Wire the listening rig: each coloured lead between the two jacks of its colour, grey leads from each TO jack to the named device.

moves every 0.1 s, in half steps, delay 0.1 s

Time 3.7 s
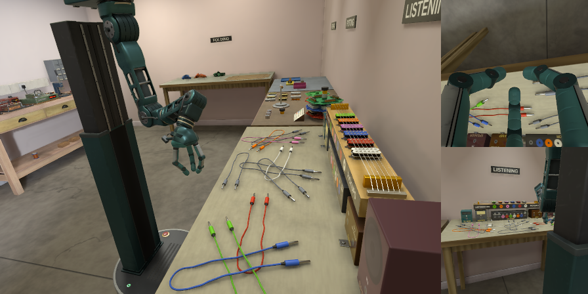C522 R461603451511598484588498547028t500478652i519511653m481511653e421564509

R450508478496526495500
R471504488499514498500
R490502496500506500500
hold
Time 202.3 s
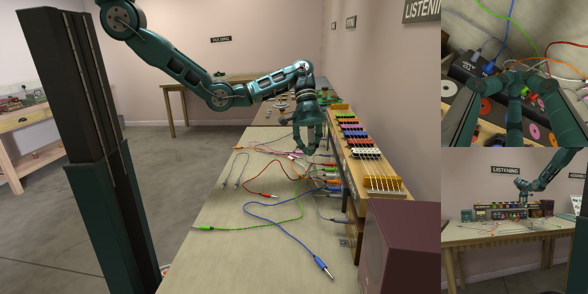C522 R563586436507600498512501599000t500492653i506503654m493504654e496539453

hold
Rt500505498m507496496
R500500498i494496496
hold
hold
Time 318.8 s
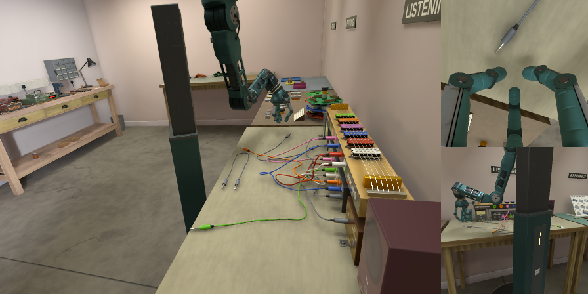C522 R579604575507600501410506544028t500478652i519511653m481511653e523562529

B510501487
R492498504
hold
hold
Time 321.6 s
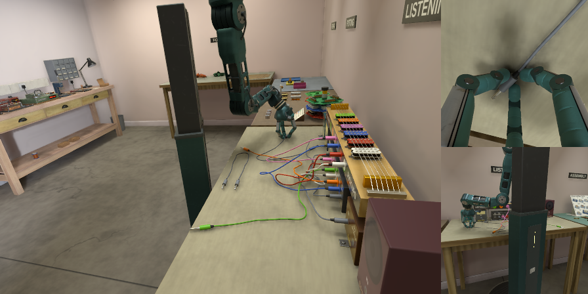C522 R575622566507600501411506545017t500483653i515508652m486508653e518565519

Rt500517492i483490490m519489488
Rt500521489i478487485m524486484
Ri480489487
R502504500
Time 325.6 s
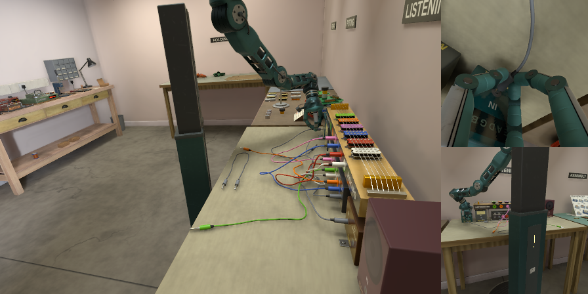C522 R612614564510599497512501599009t500480654i508504649m491505651e557542544

R496502502492500482500t500498499i502501500m498501500
R496504502488498476500i502501500m498501500
R494506502486498470500
R494508504486498468500t500501500
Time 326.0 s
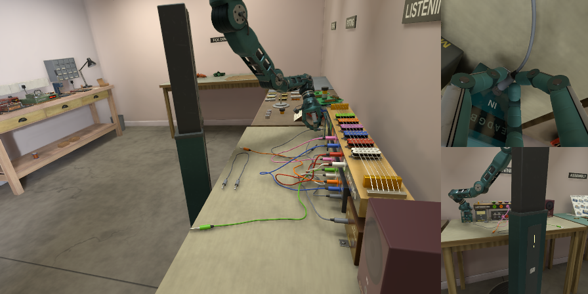C522 R612614565523597491512506599014t500478653i509505649m489506650e551546545

R496508502486500470500t500501500
R498506502492500480500
hold
Ri501500500
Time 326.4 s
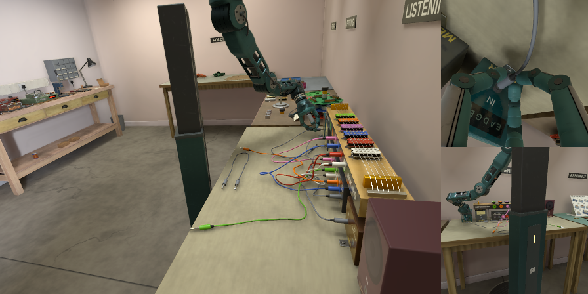C522 R611615565540590484513512598014t500479653i510506649m489507651e546548546

hold
Rt500501500i504502504m499501502
Ri502501504m501500502
R502500498
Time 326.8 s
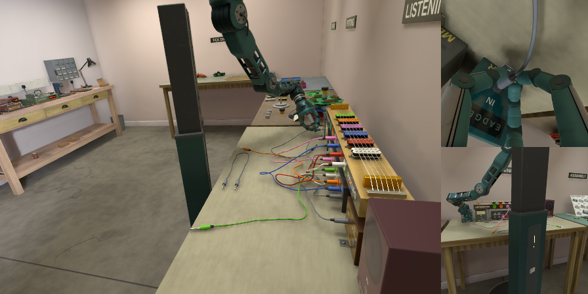C522 R611615565540590484513512598016t500479653i512507651m488507652e546548546

R502500498500500502500i497498500m504498500
R500500500i495497500m504497500
Rm500500499
R500500500i496498500m499500499
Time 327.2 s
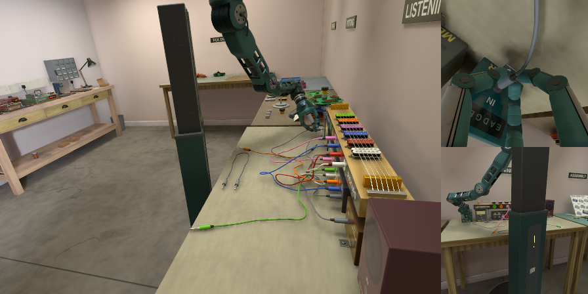C522 R611615565539591484513512598013t500479653i510506653m490506653e547548546

Ri495497499
Rt500506498i495497497m506497498
R504498500500500502500t500515493i484491489m517490490
R508498500502500506500t500523488i476486480m525485482
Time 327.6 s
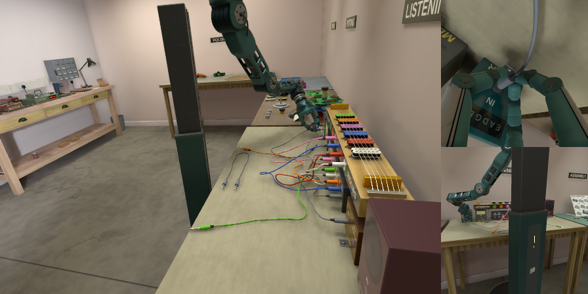C522 R611615565539591484513512598010t500480653i507504653m490505652e547548546

R514498498t500525487i473485478m526485480
R518500496t500524487
R522500494500500500500i475485479m524486481
R526498494i475485479m523486482
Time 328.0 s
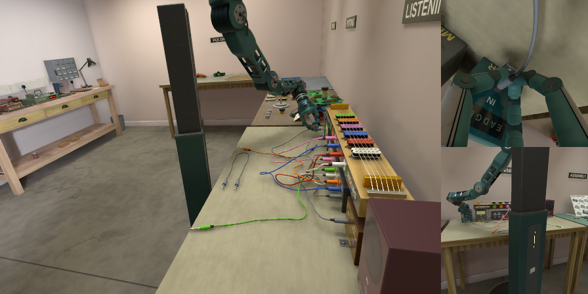C522 R613615565536592485512512599006t500481652i506504651m493504651e550546547

R524500494
R516500496
Ri474485479m525486480
hold
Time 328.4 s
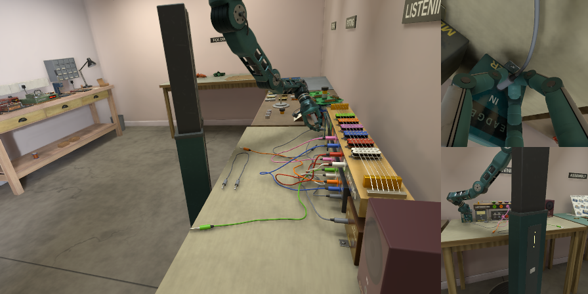C522 R615615564535592485513512599006t500481652i506504651m493504651e551545547

hold
R514498496
R518498494
hold
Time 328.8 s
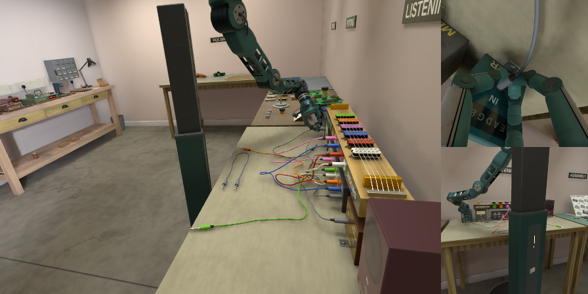C522 R615615564535592485512512599006t500481652i506504651m493504650e552545547

hold
Rt500523487i474485479m524486481
R514498496t500517491i482490486m516490488
R506498498500500498500t500506497i499499496m501500497
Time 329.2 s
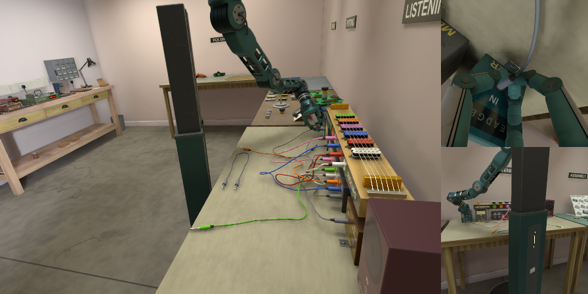C522 R615615564535592485512512599006t500481652i506504651m493504650e552544547

R498498502500500500500t500498500i511506501m489506502
R494496502t500497500i513508501m487507502
R490490504t500497500i514508502m487508503
R478476508500496498500t500498500i507504501m494504501
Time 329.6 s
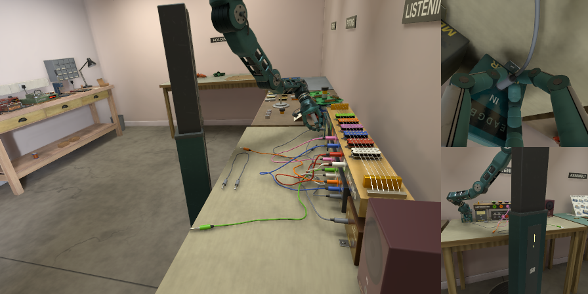C522 R615615564535592485513512598023t500478652i516509652m484509652e550546547

R466460512500492496500t500499500i502501500
R458452510504484492500i499499500m501500500
R454452500508476490500t500501500
R444458476510470494500
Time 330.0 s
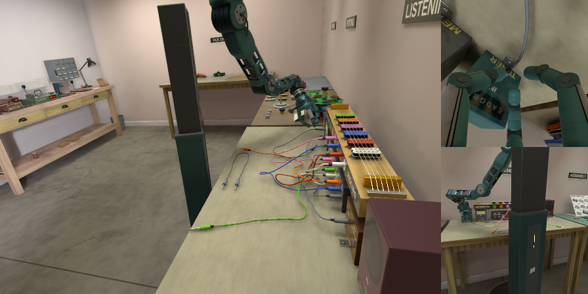C522 R608607567540591489505509599030t500477652i520512652m480512652e539554540

R434466450508468498500
R428476430504472504500
R425486420500476510500
R427490416498478514500
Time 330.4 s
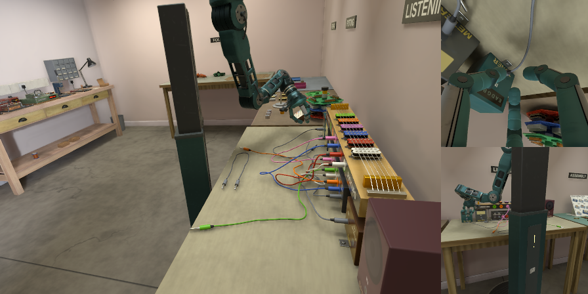C522 R594600557540591502485504599029t500478652i520511652m480511653e523563523

R427492416498480516500
R429492416498482518500
R429492418496484518500
R429490418494486520500
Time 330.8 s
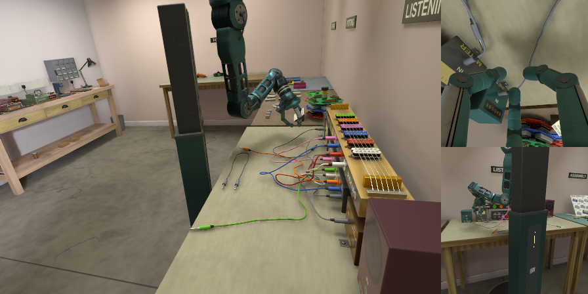C522 R581599542530595506472503596028t500478652i520511652m480511653e513565511

R432490422494486520500
R444494438496490516500
R462496456496494512500
R480498478
